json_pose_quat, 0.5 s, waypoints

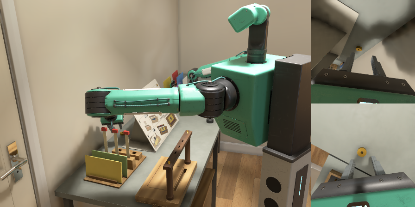R 731 -342 50, 0 2 -100, 26 97 2, 46. L 703 280 92, 45 -43 -78, 64 77 -5, 46. Base. Camera -657 1081 802, 73 -58 -35, -63 -77 -3
{"right": {"position": [0.731, -0.342, 0.050], "rotation": [0.000, 0.131, 0.991, 0.008], "gripper": 0.046}, "left": {"position": [0.703, 0.280, 0.092], "rotation": [0.302, 0.315, 0.890, -0.135], "gripper": 0.046}, "base": [0.000, 0.000, 0.000]}

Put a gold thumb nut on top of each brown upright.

{"right": {"position": [0.728, -0.340, 0.041], "rotation": [0.003, 0.127, 0.992, 0.008]}, "left": {"position": [0.736, 0.240, 0.051], "rotation": [0.305, 0.319, 0.887, -0.136]}}
